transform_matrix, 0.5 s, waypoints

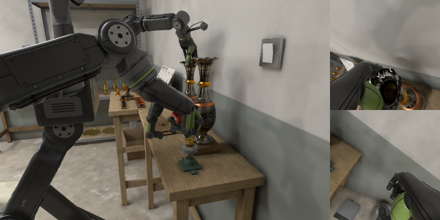R 284 -411 240, 0 1 -100, 99 -16 0, 26, tips 17 18 106, 16 76 108, 6 44 74, -10 40 66, -21 39 59. L 551 212 340, 0 0 -100, -64 -77 0, 96, tips 15 15 122, 21 -110 122, 4 -101 126, -13 -100 122, -28 -100 105. Base. Camera 178 -793 429, 22 93 -30, 97 -23 -2
right matrix: 0.165 0.986 0.003 0.284 0.986 -0.165 0.005 -0.411 0.006 0.002 -1.000 0.240; gripper: 0.026; thumb: 0.017 0.018 0.106; index: 0.016 0.076 0.108; middle: 0.006 0.044 0.074; ring: -0.010 0.040 0.066; little: -0.021 0.039 0.059
left matrix: 0.768 -0.641 -0.005 0.551 -0.641 -0.768 -0.002 0.212 -0.003 0.004 -1.000 0.340; gripper: 0.096; thumb: 0.015 0.015 0.122; index: 0.021 -0.110 0.122; middle: 0.004 -0.101 0.126; ring: -0.013 -0.100 0.122; little: -0.028 -0.100 0.105
base: 0.000 0.000 0.000

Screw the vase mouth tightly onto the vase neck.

right matrix: 0.165 0.986 0.002 0.285 0.986 -0.165 0.004 -0.411 0.004 0.001 -1.000 0.241; thumb: 0.016 0.018 0.106
left matrix: -0.088 -0.996 -0.009 0.550 -0.996 0.088 -0.001 0.213 0.002 0.009 -1.000 0.332; gripper: 0.090; thumb: 0.014 0.003 0.125; index: 0.021 -0.100 0.126
